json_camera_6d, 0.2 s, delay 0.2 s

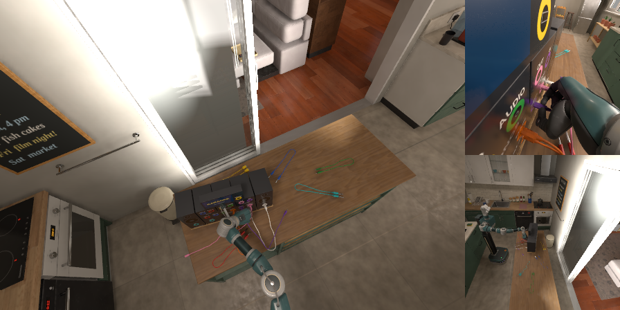R 60 326 1244, 1 8 100, 95 -31 2, 0, tips 16 35 107, 18 56 109, 6 45 62, -10 43 56, -22 42 51. Base. Camera 2213, -14 -52 -84
{"arm": {"position": [0.060, 0.326, 1.244], "rotation": [-0.313, -0.946, 0.078, 0.950, -0.313, 0.016], "gripper": 0.000, "thumb": [0.016, 0.035, 0.107], "index": [0.018, 0.056, 0.109], "middle": [0.006, 0.045, 0.062], "ring": [-0.010, 0.043, 0.056], "little": [-0.022, 0.042, 0.051]}, "base": [0.000, 0.000, 0.000]}

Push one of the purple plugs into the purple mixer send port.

{"arm": {"position": [0.057, 0.321, 1.247], "rotation": [-0.302, -0.951, 0.069, 0.953, -0.302, 0.009], "gripper": 0.000, "thumb": [0.022, 0.060, 0.089], "index": [0.025, 0.032, 0.089], "middle": [0.006, 0.045, 0.062], "ring": [-0.011, 0.044, 0.056], "little": [-0.021, 0.041, 0.052]}, "base": [0.000, 0.000, 0.000]}
